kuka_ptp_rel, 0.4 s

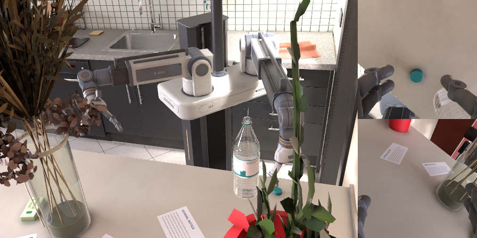R joints 102 92 50 61 -97 -24, 166 -651 213, 87 -8 -49, 10 -94 34, 126, tips 0 -75 146, 12 74 147, -12 74 147. L joints -30 91 260 0 -91 120, 640 -169 90, 0 0 -100, 1 -100 0, 64, tips 0 41 146, 12 -40 147, -12 -40 147. Torso joints 680. Camera 1329 -844 918, -78 35 -52, 45 89 -9

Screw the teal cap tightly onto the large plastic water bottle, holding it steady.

L: PTP_REL {A1 -0.14, A2 -0.38, A3 -4.1, A4 -0.03, A5 0.33, A6 1.64}
L: GRIP(57.6)
L: SET_thumb({thumb_x 0.0, thumb_y -4.8, thumb_z 0.0})
L: SET_index({index_x 0.0, index_y 5.4, index_z 0.0})
L: SET_middle({middle_x 0.0, middle_y 5.4, middle_z 0.0})
